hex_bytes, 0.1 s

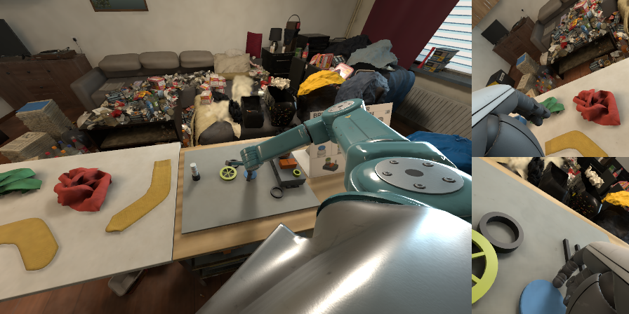R 69 577 474, -2 100 -5, 31 5 95, 34, tips 15 13 112, 15 80 112, 6 44 67. L -456 68 55, 0 100 0, 67 0 -75, 96, tips 15 12 123, 21 -106 124, 4 -106 125. Head -42 45. Camera 595, 0 70 71, 100 0 0

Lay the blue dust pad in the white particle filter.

800800800800800800CD4800800800800800800800800800800800800800800800000800800800800800800800800800800800
